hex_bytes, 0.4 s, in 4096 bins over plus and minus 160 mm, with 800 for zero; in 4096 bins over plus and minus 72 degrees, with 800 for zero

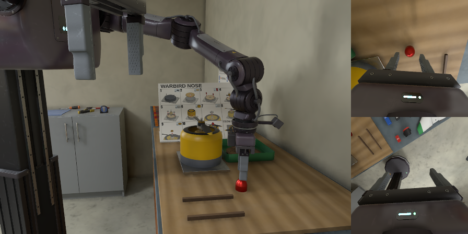R -79 4 323, 0 100 0, -30 0 -95, 110. L 191 304 656, 0 100 0, -18 0 -98, 55. Base. Camera 374, 0 21 98, 100 1 0

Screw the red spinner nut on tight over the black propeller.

8008008008008008000008008099A47F67F780080A800800800
